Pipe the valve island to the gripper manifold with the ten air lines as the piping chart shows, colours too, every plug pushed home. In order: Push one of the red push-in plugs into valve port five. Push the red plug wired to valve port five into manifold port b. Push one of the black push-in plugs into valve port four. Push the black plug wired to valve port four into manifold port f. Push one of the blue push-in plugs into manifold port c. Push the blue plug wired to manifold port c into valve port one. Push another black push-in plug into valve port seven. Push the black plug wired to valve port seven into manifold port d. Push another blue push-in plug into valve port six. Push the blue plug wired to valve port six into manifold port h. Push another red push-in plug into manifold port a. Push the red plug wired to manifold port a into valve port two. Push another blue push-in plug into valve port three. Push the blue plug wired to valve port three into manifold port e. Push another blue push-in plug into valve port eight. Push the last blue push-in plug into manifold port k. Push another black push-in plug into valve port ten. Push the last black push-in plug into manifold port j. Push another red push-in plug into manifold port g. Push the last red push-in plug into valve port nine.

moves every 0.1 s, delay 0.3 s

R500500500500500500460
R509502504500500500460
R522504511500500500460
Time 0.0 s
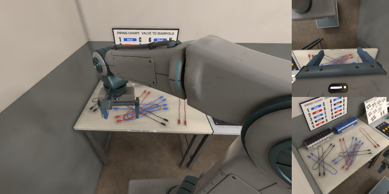C541 R476598328500600500400500498110e538525266

R536506517500500500460
R546509521500500500462
R551510524
R553510525
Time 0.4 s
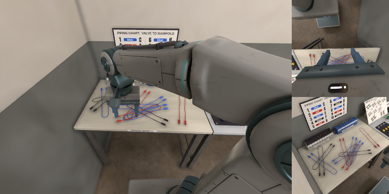C541 R483599331500600500400500498053e539525265

R553510525
R553510525
R553510525
R553510526
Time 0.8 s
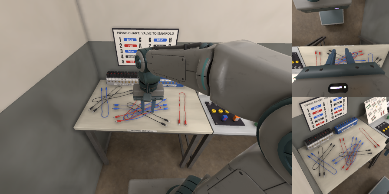C541 R505603342500600500400500498030e542525263

R553510526
R552510526
R551510524
R549509524
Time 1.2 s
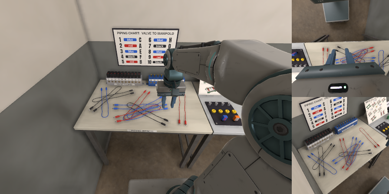C541 R529608353500600500400500498030e540525267

R545508522
R539507519
R531506515
R525505512
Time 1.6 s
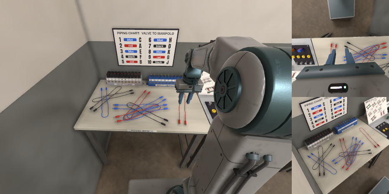C541 R551612363500600500400500498030e536526279

R516503508
R507501503
hold
hold
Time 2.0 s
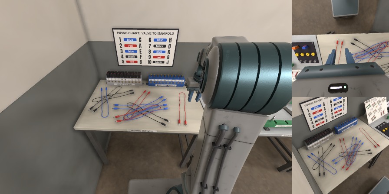C541 R564614369500600500400500498030e535528290

hold
B500500501
B500500507
B500500517
B500500530
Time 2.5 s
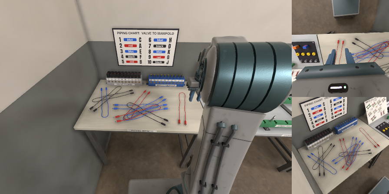C541 R565614370500600500400500498030e535528291

R499500500 B500500541
B500500551
R499500500 B500500559
B500500566
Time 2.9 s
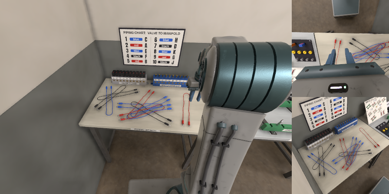C541 R565614370500600500400500498030e535528291

B500500571
B500500575
R499500500 B500500578
B500500580
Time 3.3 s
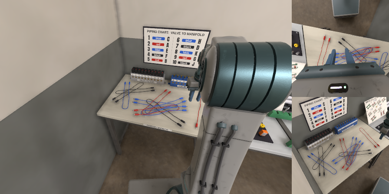C541 R564614370500600500400500498030e536528291

B500500579
B500500575
B500500570
B500500564
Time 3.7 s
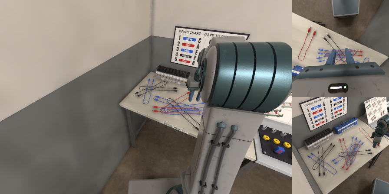C541 R564614370500600500400500498030e536528291

R501500500 B500500557
B500500547
B500500537
B500500526
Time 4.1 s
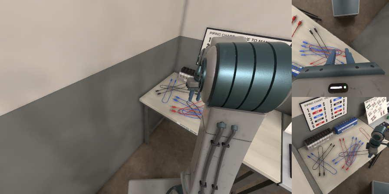C541 R564614370500600500400500498030e536528291

R501500500 B500500515
R502500499 B502500505
B512500503
B527500506
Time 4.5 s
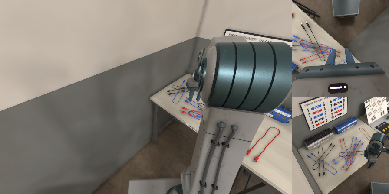C541 R564614370500600500400500498030e535528291

B541500510
R499501503 B551501513
B556501515
B555501514
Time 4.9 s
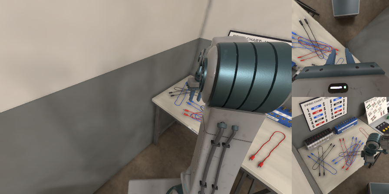C541 R565614370500600500400500498030e535528289

B550501512
B540500510
B526500506
B511500502
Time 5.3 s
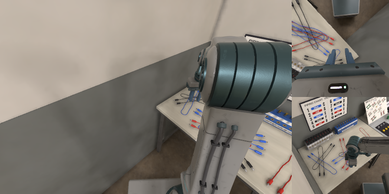C541 R565615369500600500400500498030e535528288

B503500496
B502500484
B505500471
R501501501 B509500460
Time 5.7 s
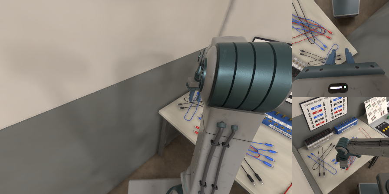C541 R565614369500600500400500498030e535528291

R502500500 B512500451
B514499443
B515499435
B516499430
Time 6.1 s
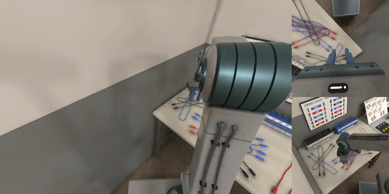C541 R565614370500600500400500498030e534528290

B517499425
B518499422
R501500500 B519499420
B519499421
